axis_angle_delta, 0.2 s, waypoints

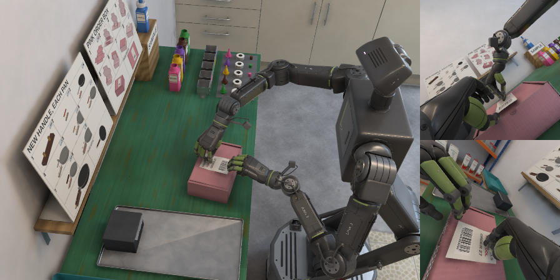R 564 5 893, 7 12 -99, 52 84 14, 0, tips 12 50 120, 21 49 125, 2 49 124, -12 51 122, -27 71 109. L 461 55 921, 72 -29 -63, -58 24 -78, 32, tips 16 -20 124, 21 -67 125, 4 -67 125, -12 -68 122, -27 -70 109. Base. Camera 452 1118 2160, 7 -69 -72, -99 -12 2

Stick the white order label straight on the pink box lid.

right position: -0.2 -0.1 -0.5; rotation: -0.59 0.71 -0.37 0.6; thumb: 0.3 0.7 -0.5; index: 0.0 -0.7 -0.3; middle: 0.1 -0.2 0.0; ring: 0.0 0.0 0.0; little: 0.0 -0.1 0.0
left position: -0.4 3.8 0.6; rotation: 0.24 0.64 -0.73 4.8; gripper: 2.7; thumb: 0.0 -0.5 0.0; index: 0.0 0.0 0.0; middle: 0.0 -0.1 0.1; ring: -0.1 0.0 0.0; little: 0.0 0.1 0.0
base: 0.0 0.0 0.0
